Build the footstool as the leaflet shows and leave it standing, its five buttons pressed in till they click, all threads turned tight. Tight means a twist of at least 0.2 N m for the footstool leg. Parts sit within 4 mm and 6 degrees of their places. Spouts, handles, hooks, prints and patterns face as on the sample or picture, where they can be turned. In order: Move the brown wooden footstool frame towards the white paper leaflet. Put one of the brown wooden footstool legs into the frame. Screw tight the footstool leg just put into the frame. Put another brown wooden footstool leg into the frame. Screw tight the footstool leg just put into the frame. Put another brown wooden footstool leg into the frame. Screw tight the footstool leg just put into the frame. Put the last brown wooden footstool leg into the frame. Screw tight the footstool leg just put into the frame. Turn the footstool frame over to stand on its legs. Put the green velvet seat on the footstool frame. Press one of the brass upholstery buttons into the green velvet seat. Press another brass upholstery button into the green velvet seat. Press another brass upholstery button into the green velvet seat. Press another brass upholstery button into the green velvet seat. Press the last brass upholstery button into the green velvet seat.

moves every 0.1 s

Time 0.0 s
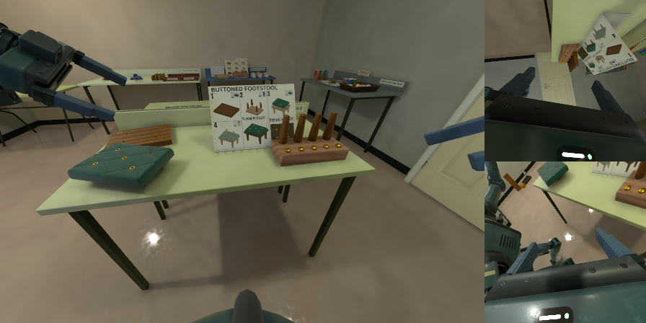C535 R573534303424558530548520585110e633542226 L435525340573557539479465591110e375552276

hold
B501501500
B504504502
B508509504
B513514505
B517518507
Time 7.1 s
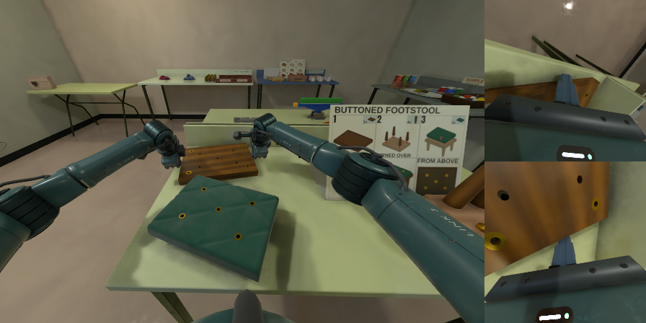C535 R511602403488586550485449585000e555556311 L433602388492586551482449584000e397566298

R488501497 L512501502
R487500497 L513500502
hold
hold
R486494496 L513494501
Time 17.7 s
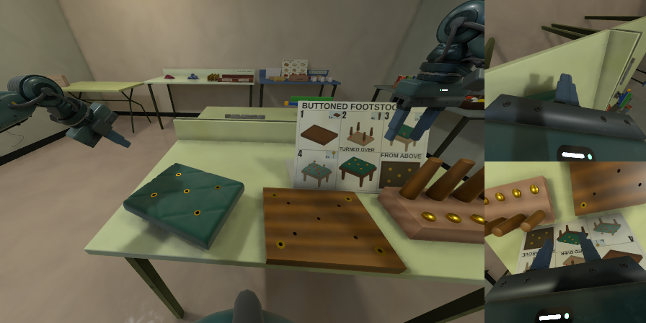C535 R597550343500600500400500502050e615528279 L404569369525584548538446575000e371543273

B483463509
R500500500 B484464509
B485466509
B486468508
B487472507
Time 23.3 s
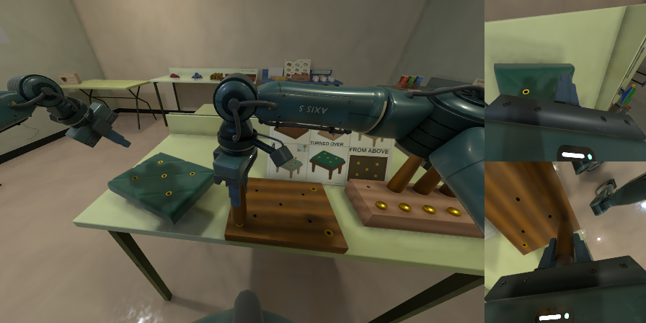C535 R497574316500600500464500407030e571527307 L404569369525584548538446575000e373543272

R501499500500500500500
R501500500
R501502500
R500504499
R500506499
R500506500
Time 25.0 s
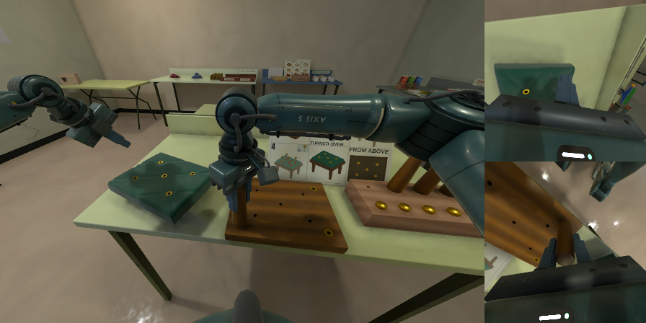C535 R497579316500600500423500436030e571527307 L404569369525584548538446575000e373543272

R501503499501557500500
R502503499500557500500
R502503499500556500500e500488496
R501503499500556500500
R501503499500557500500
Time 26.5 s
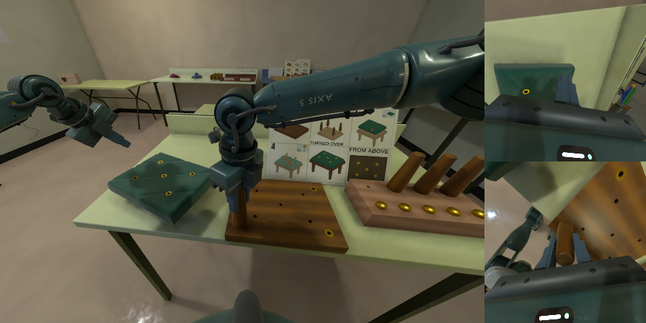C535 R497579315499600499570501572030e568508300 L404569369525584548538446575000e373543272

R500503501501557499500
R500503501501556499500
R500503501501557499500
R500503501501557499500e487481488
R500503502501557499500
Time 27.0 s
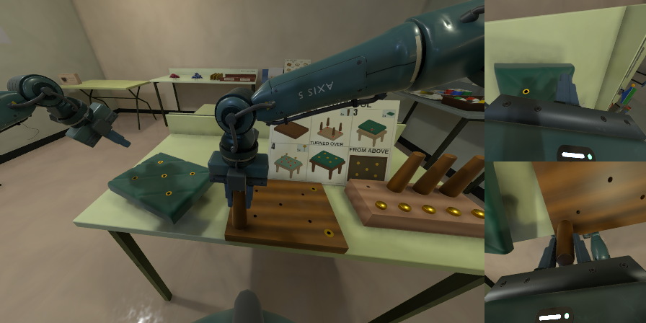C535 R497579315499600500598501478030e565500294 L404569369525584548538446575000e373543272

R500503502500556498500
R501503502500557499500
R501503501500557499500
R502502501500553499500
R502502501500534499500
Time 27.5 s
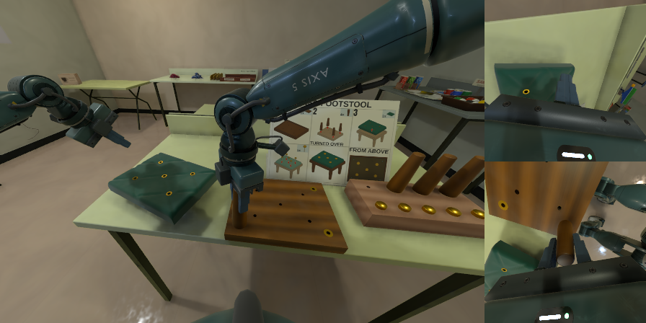C535 R497579316499600500535501406030e558491287 L404569369525584548538446575000e373543272

R501502500500514499500
R501502500
hold
R500500500500500500500
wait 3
R500500500500500500510
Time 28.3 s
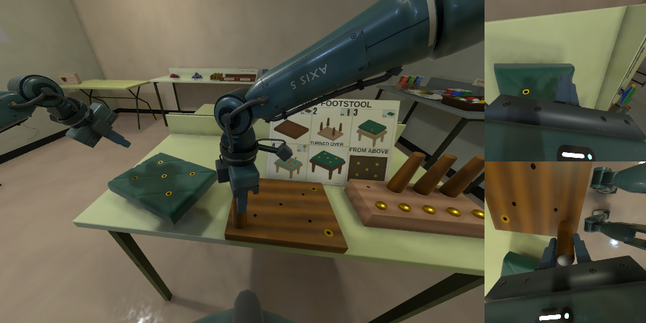C535 R497579316499600500523501403030e557490286 L404569369525584548538446575000e373543272

hold
hold
hold
R500500500500498500500
R500501500500481499500
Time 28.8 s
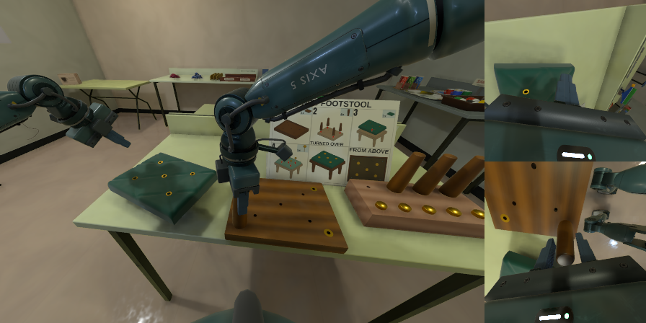C535 R497579316499600500527501404040e557490286 L404569369525584548538446575000e373543272

R500502500499460499500
R500502500499447499500
R500501500500444500500
R500500500500443501500
R500500500499443500500
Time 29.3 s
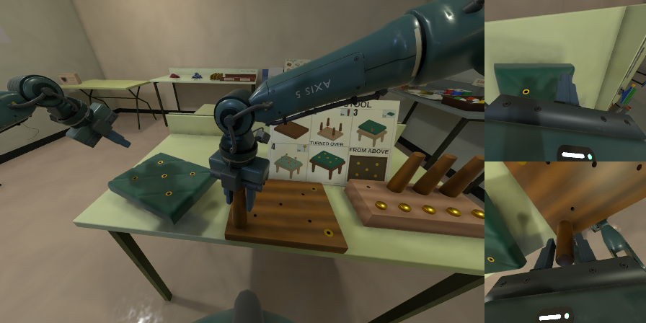C535 R497580316500600500591500458040e563498293 L404569369525584548538446575000e373543272

R500500500499443500500
R500500500500444500500
R500500499500444500500e507514508
R500500499500443500500
R500500500499443500500
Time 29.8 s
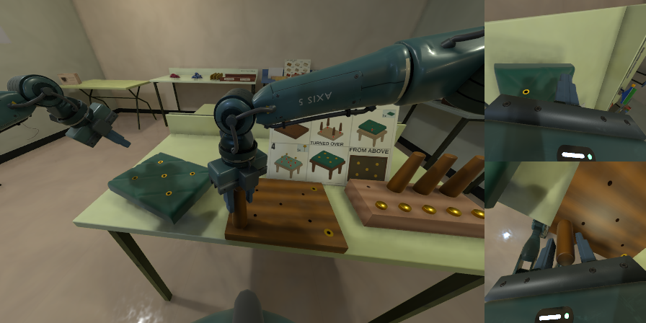C535 R497579315500600500577500564040e568507299 L404569369525584548538446575000e373543272

R500500500499443500500
R500500500500443500500e505512506
R500500500500443500500
R500500500499444500500
R499500500499444500500
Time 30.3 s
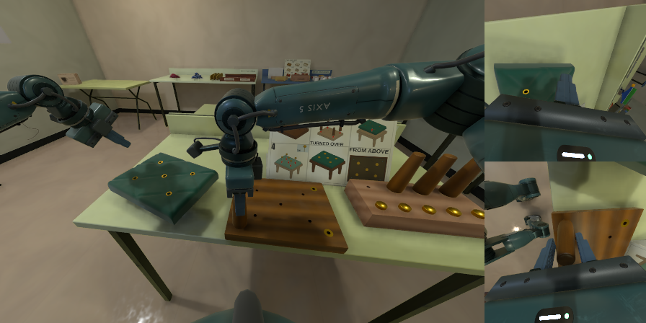C535 R497580315500600500485500599040e570515303 L404569369525584548538446575000e373543272

R500499500499443500500
R500499500500443500500e502510504
R500500500500443500500
R500500499499443500500
R500500499499444500500
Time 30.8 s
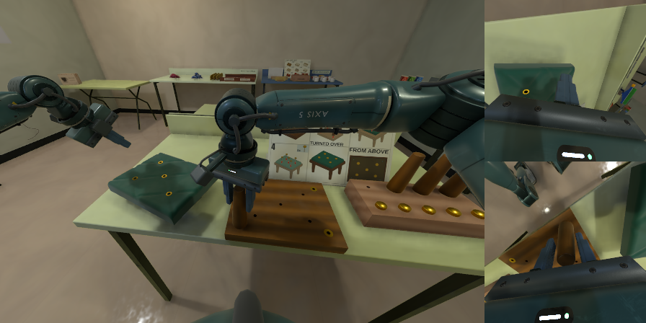C535 R497579315500600500407500538040e571522305 L404569369525584548538446575000e373543272

R500500500500444500500e501510503
R500500500500443500500
R500500500499443500500
R500500500499443500500
R500500500500445500500e499507502
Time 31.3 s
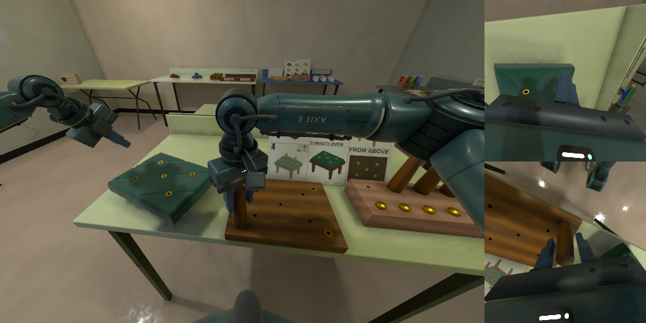C535 R497579315500600500420500440040e571528307 L404569369525584548538446575000e373543272

R500500500500462500500
R500500500500484500500
hold
R499500500500500500460
hold
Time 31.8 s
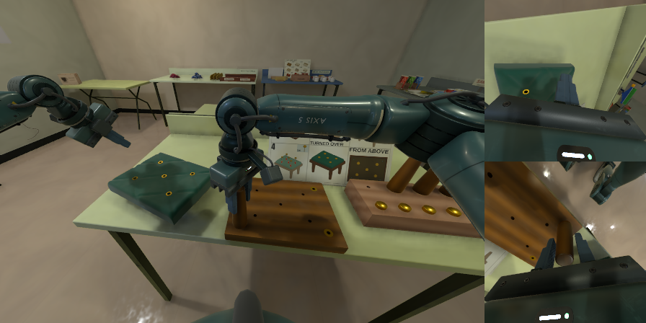C535 R497579315500600500437500423033e571529307 L404569369525584548538446575000e373543272

hold
R500500499
R500500499500501500500
R500500500500518500500
R500501500500540500500
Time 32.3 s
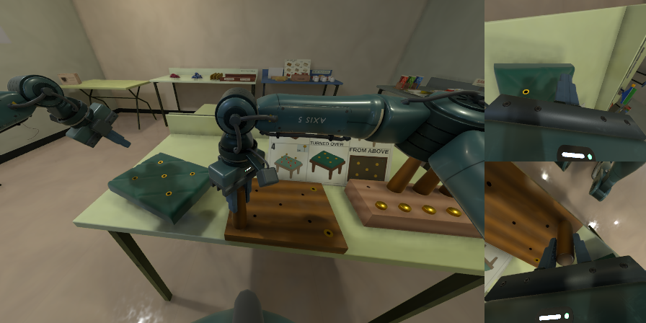C535 R497579315500600500424500435030e571528307 L404569369525584548538446575000e373543272

R500502500500553500500
R500503500500556500500e500489497
R500503500501557500500
R501503500501556500500
R501503500500556500500
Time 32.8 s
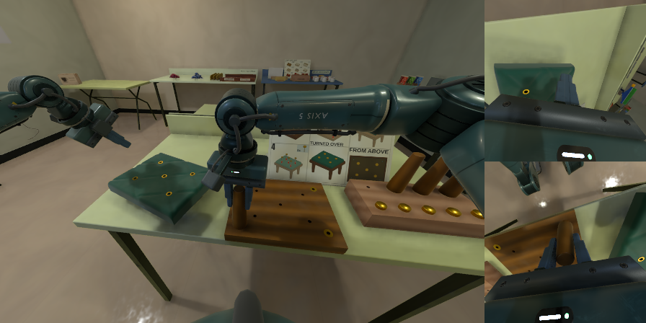C535 R497579315500600500402500520030e571523306 L404569369525584548538446575000e373543272

R501503500500557500500e499489496
R501503500500557500500
R501503500500556500500
R501503500500556499500
R501503500501556499500e498485494
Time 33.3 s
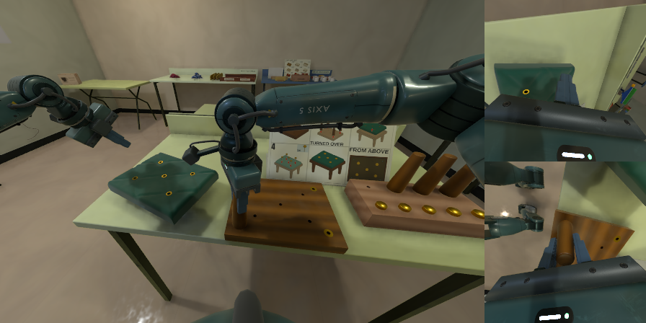C535 R496579315499600500476500597030e570518304 L404569369525584548538446575000e373543272

R502503500501556499500
R502503500501556499500
R502503500501557499500
R501503500501557499500e495484493
R501503500501556499500
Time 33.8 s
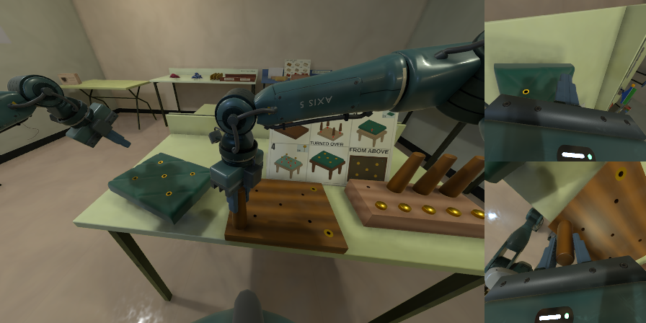C535 R496579315499600500563501578030e569510301 L404569369525584548538446575000e373543272

R501503500501556499500
R501503500500556499500e492483490
R501503499500557499500
R501503499500556499500
R501503499500556499500
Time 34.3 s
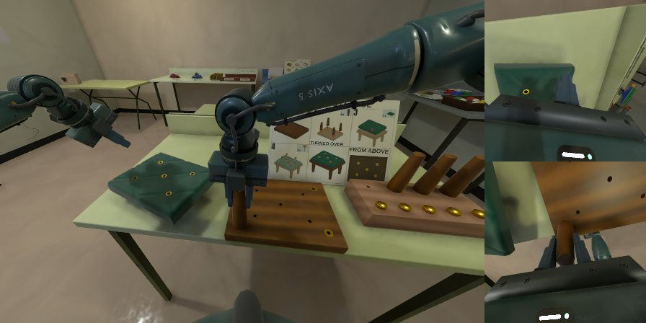C535 R497579315499600500597501477030e566502296 L404569369525584548538446575000e373543272

R501503499500556499500
R501503500500557499500
R501503500500556499500
R501503500500556499500e482482485
R501503500500557499500
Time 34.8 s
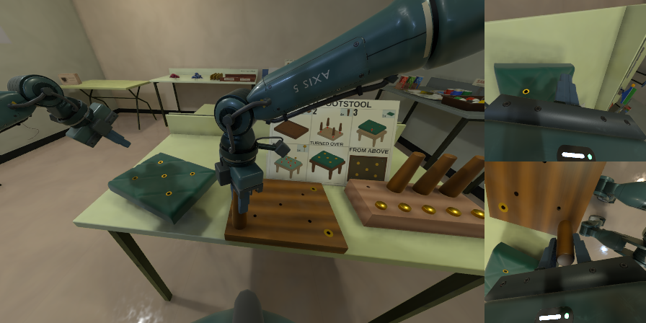C535 R497580315499600500531501405030e560493289 L404569369525584548538446575000e373543272

R501503500500555499500
R501502500500538499500
R501502500500516499500
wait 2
R500500500500500500500
hold
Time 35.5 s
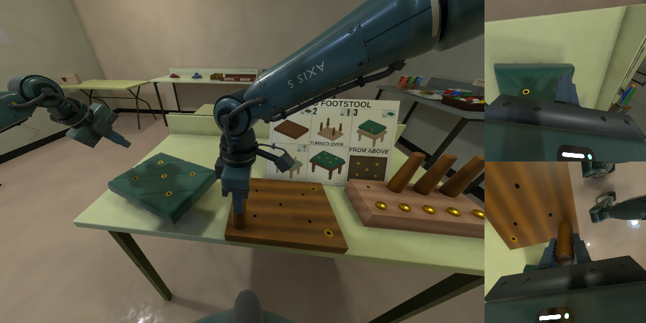C535 R497580315499600500487500401030e555488284 L404569369525584548538446575000e373543272

hold
hold
R500500500500500500510
hold
hold
hold
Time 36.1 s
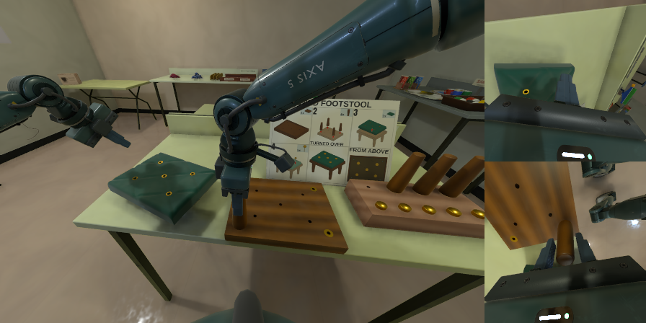C535 R497580315499600501487500401040e555488284 L404569369525584548538446575000e373543272

R500501500500494499500
R501501500499475499500
R501502500499455499500
R500502501499446500500
R500501500500444500500
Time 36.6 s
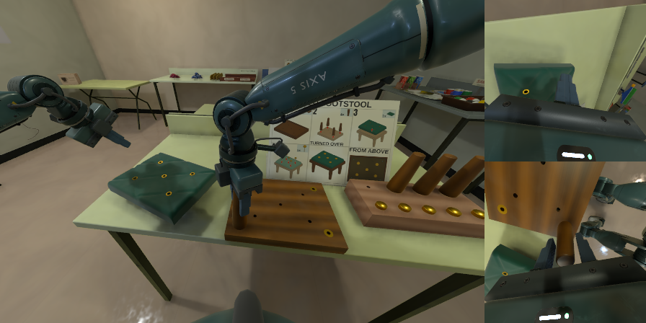C535 R497580315500600500549500413040e559493289 L404569369525584548538446575000e373543272

R500500500500444501500
R500500500500444500500
R500500500499444500500
R499500500499445500500
R500500500500445500500
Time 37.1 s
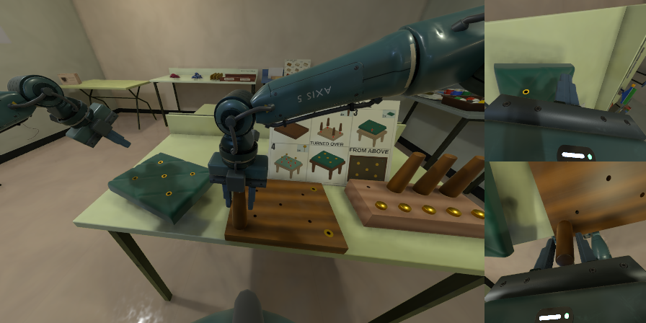C535 R497580315500600500600500495040e566502296 L404569369525584548538446575000e373543272

R500500500500445500500
R500500500500444500500e506514508
R500500500499444500500
R500500499499444500500
R500500500499444500500
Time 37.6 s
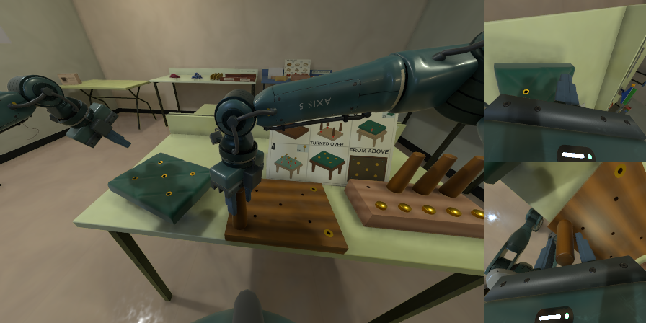C535 R497580315500600500557500582040e569511301 L404569369525584548538446575000e373543272

R500500500500444500500e503513506
R499500500500444500500
R499500500500444500500
R500500500499445500500
R500499500499444500500e502510504
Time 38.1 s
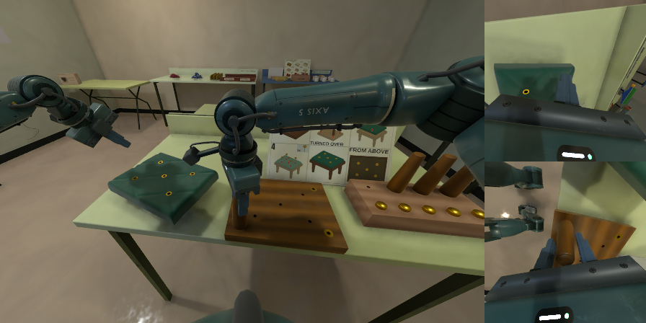C535 R497580315500600500460500592040e570518304 L404569369525584548538446575000e373543272

R500499500499444500500
R500500500500445500500
R500501500500445500500
R500500500500444500500
R500499500499444500500e502508502
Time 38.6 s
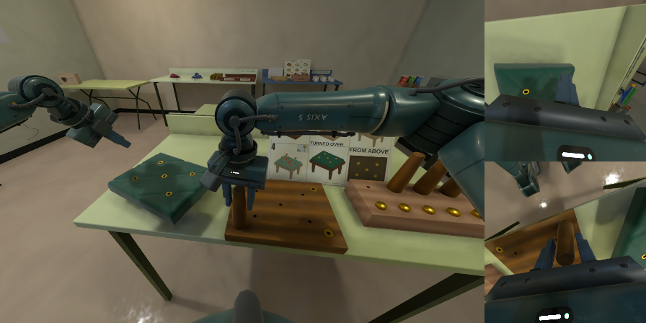C535 R497580315500600500401500515040e571524306 L404569369525584548538446575000e373543272

R500500500499444500500
R500500500499444500500
R500500500500444500500
R500500500500449500500
R500500500500469500500
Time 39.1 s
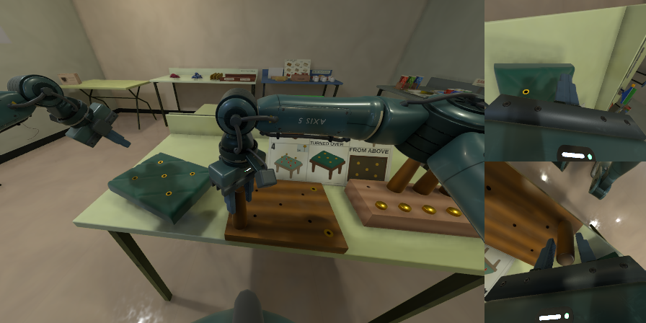C535 R497579315500600500426500432040e571529308 L404569369525584548538446575000e373543272

R500500500500489500500
R500500500
R500500500500500500460
hold
hold
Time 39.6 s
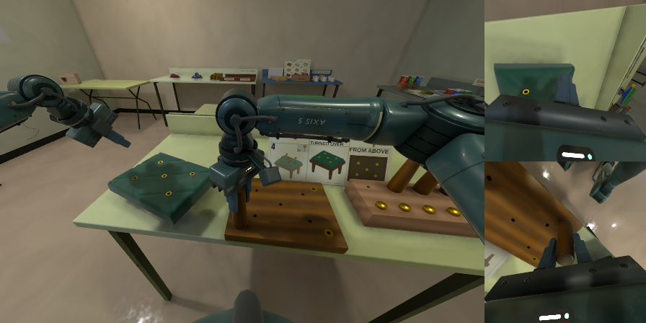C535 R497579315500600500434500425030e571530308 L404569369525584548538446575000e373543272

hold
R500500500500505500500
R500501500500523500500e500492498
R500502500500542500500
R500502500500551500500
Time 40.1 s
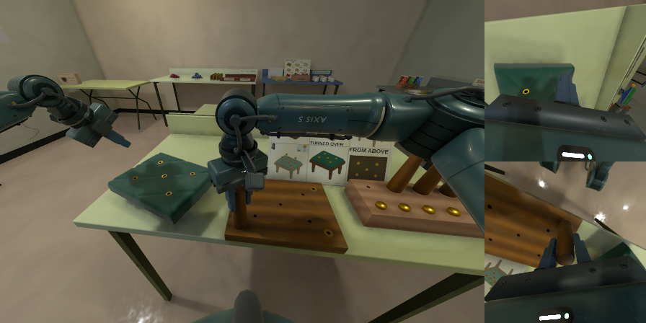C535 R497579315500600500409500458030e571527307 L404569369525584548538446575000e373543272

R500503500500552500500
R500504500500551500500
R500505500501552500500
R500506500501552499500e499490497
R500506500500552500500e499490497
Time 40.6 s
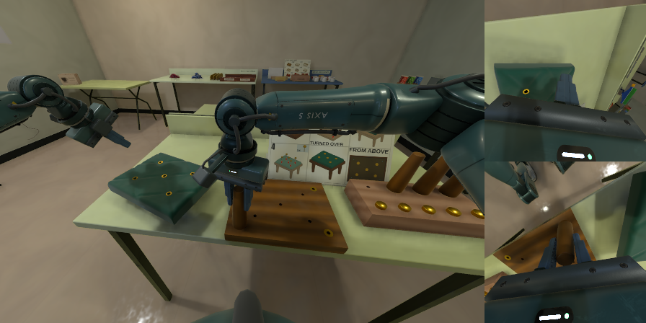C535 R497580315500600500413500548030e571523306 L404569369525584548538446575000e373543272

R501507500500552500500e499491497
R501507500500552500500
R501507500500552500500
R501507500500552500500
R501507500500552499500
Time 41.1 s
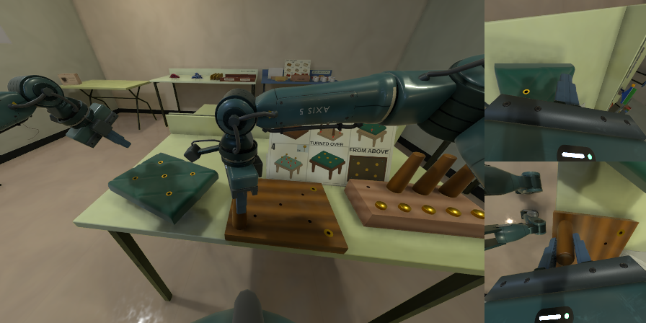C535 R497580316499600500488500599030e571518304 L404569369525584548538446575000e373543272

R501507500500553499500e497488495
R501507500501552499500e495487495
R501507500501552499500e496488495
R501507500501552499500e496488495
R501507500501552499500e495487494
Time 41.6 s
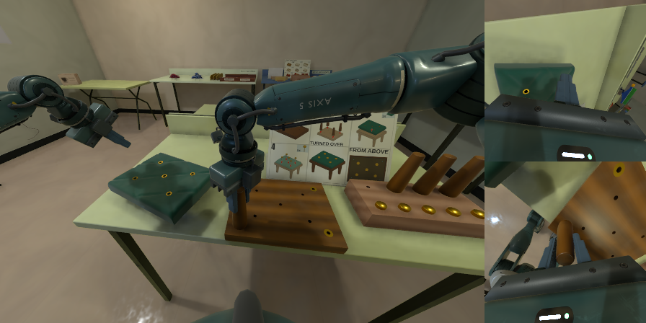C535 R497580316499600500573501568030e569511301 L404569369525584548538446575000e373543272

R501507500501552499500e494486493
R501507500500551499500e493487493
R501507500500546499500
R501507499500541499500
R501507500500539499500
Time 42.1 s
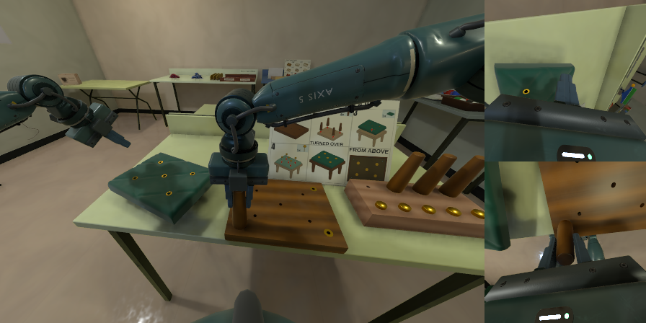C535 R497580316499600500600501490030e567504297 L404569369525584548538446575000e373543272

R501507500500538499500
R501507500500538499500
R501507500500538499500
R501507500500538499500
R501507500500536499500
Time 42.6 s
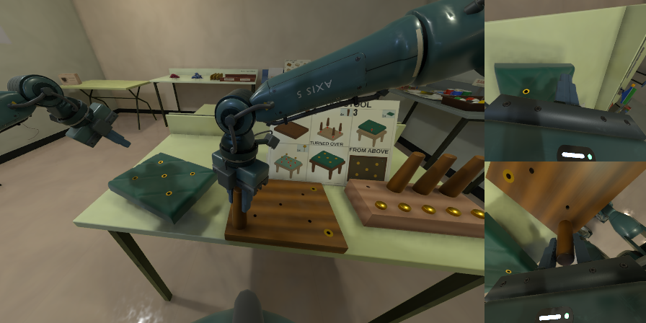C535 R497580316499600500571501430030e564499294 L404569369525584548538446575000e373543272

R500500501500497500500
hold
hold
hold
hold
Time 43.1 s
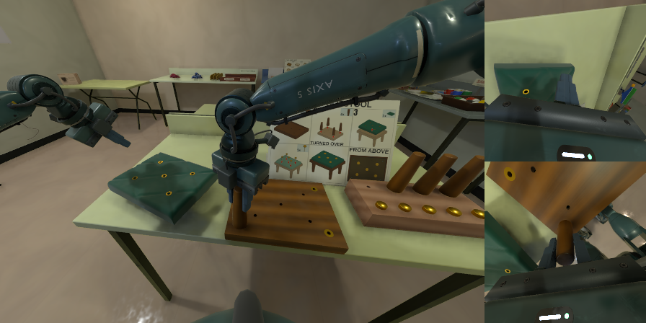C535 R497580316499600500577501436030e564499294 L404569369525584548538446575000e373543272

R500502499500506500500
R500504499500513500500
R500507499500517500500
R500508500499516500500
R500509500499510500500
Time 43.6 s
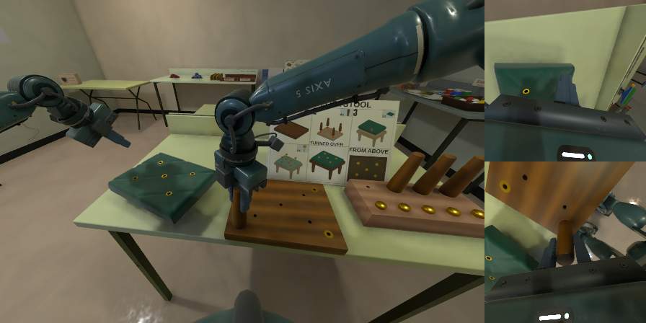C535 R496580316499600500563501422030e563498293 L404569369525584548538446575000e373543272

R501509499500506500500
hold
hold
hold
R500500501500500500500
hold
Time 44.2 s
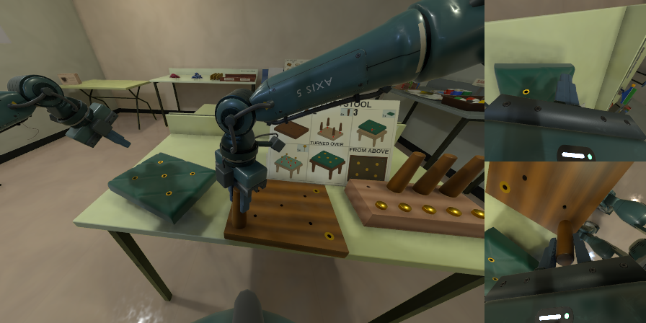C535 R496580316498600501561502421030e563497292 L404569369525584548538446575000e373543272

hold
hold
R500500500500500500514
hold
hold
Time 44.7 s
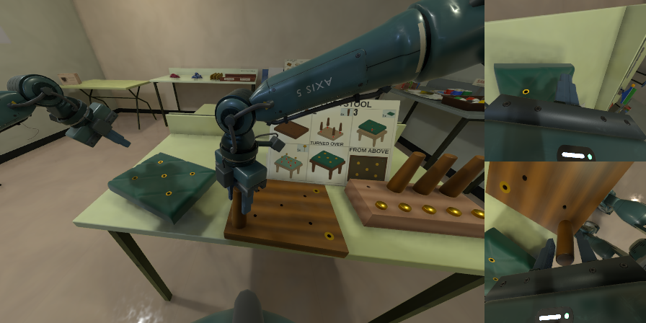C535 R496580316498600501561502421042e563497292 L404569369525584548538446575000e373543272

hold
R500500500500499500506
R500497499499488499500
R501492499499471499500
R501475499500460500500
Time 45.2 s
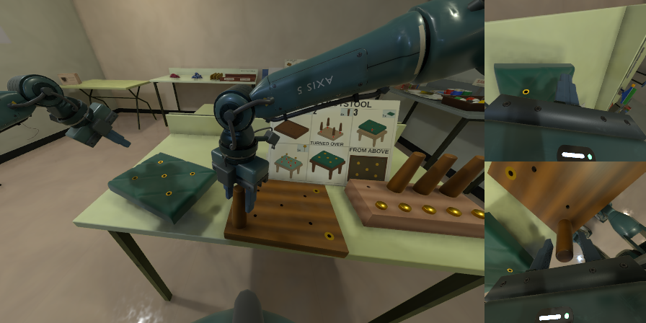C535 R497577316499600500580500440050e564499293 L404569369525584548538446575000e373543272

R502458500500458500500
R513456503500457500500
R527465507500457500500
R544480510500457500500
R556491512500457500500
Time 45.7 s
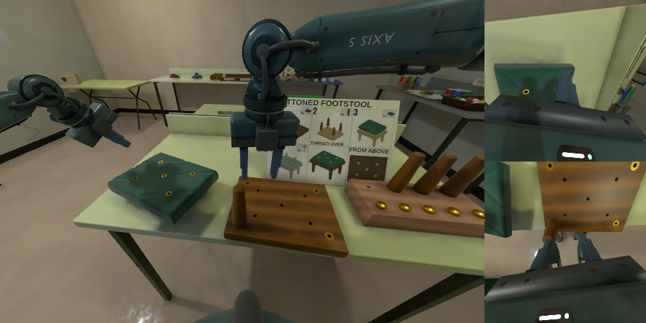C535 R510560319499600500599501514050e578501292 L404569369525584548538446575000e373543272

R563497514500457500500e552520490
R563499514499457499500e548520486
R563499514500457499500
R562499514500457499500
R562498514500457500500
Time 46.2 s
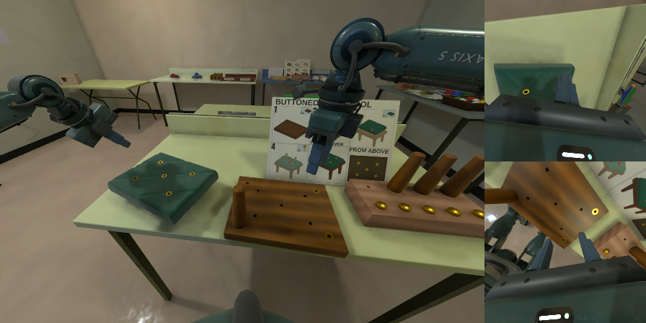C535 R544559326499600500561500579050e603513285 L404569369525584548538446575000e373543272

R562498514499456500500
R563498514500456499500e526517480
R563498514500457499500e522514481
R563498514500457500500e519514483
R562498514499456500500e515513486
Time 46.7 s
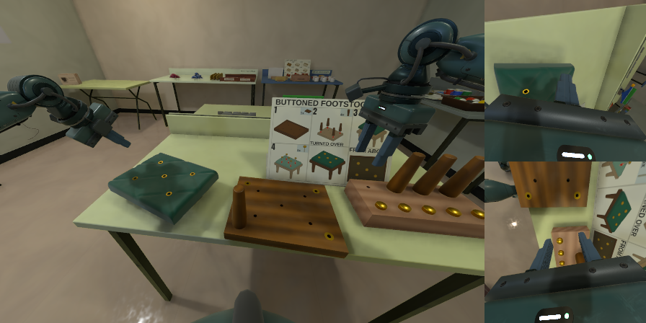C535 R577558334499600500487500599050e617523275 L404569369525584548538446575000e373543272

R562499514500456500500e511511489
R561498514500457500500e507508493
R560498514500457500500e504506496
R556498513500456499500e501502500
R543498511500456499500
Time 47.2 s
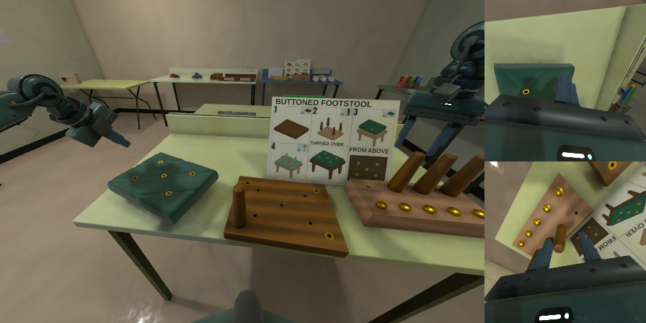C535 R608557340499600499421500561050e621527271 L404569369525584548538446575000e373543272

R529498508500457500500
R514499505501470500500
hold
R500500500500497499500
hold
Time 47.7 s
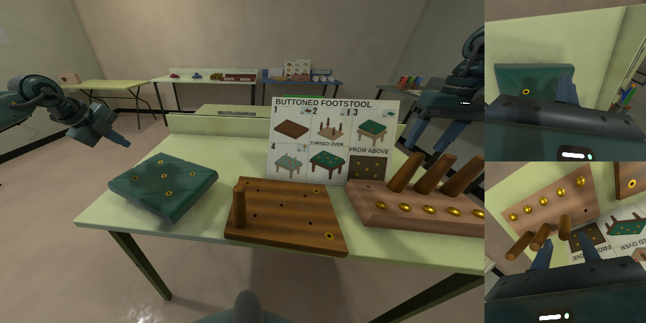C535 R614556342500600499405500531050e621527272 L404569369525584548538446575000e373543272

R500500501500500500500
hold
R499500500500500500494
R499507500
R500516499
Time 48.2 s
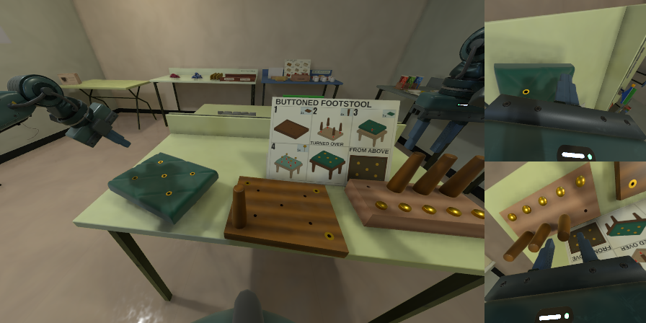C535 R613558342500600499405500531044e621528272 L404569369525584548538446575000e373543272

R501527499
R501533499
R500532499
R500526499
R500515499
